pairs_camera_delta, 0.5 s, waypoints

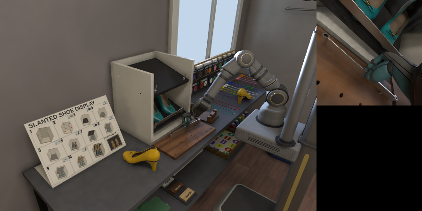R 169 127 1373, -1 89 45, -63 -36 69, 0, tips 12 32 104, 20 43 106, 5 45 104. Base. Camera 773, 2 -89 -45

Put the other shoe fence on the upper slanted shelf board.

position x=-28 y=-154 z=-94 rotation rx=+5.5 ry=-7.7 rz=+2.8 grip=+1 thumb thumb_x=+2 thumb_y=+15 thumb_z=-6 index index_x=-2 index_y=-8 index_z=-4 middle middle_x=+0 middle_y=-6 middle_z=-3 | base forward=+0 left=+0 turn_left=+0.0
